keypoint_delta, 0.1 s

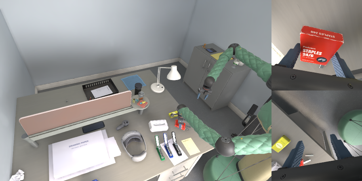R 732 1123 1169, -1 100 0, 100 1 -9, 62. L 522 1288 961, 18 98 -5, 27 0 96, 70. Base. Camera 1345, 5 68 74, 100 -7 0

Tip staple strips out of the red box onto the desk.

R500500500500500500500500500 L483496504496499496499499506 B500500500
